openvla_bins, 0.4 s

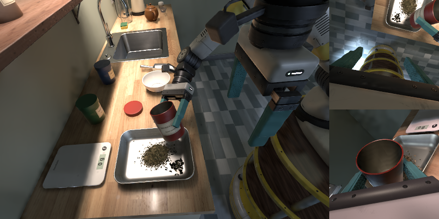R 6 44 564, -34 91 -24, -67 -6 74, 85. L 153 7 312, 9 68 73, -3 -73 68, 110. Camera 1487, -9 -68 -73

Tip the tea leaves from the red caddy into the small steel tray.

148 79 187 169 66 144 174 128 128 128 128 128 128 255
